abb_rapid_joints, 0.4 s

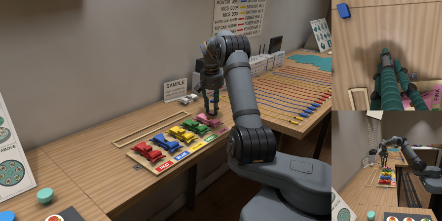R joints -17 55 38 71 -30 72 -3, 570 -289 883, 5 -23 -97, -77 -62 11, 32. Torso joints 632. Base. Camera -52 613 1383, 65 -63 -43, -69 -72 0
MoveAbsJ [-17.1,54.9,38.4,70.6,-30.0,71.9,-3.2], vmax, fine, tool0;
g_MoveTo 31.7;
Set_torso [632.3];
Set_base [0.0,0.0,0.0];

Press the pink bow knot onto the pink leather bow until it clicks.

MoveAbsJ [-15.8,53.3,36.6,69.7,-30.8,75.1,-5.1], vmax, fine, tool0;
g_MoveTo 25.5;
Set_base [0.0,0.2,0.0];
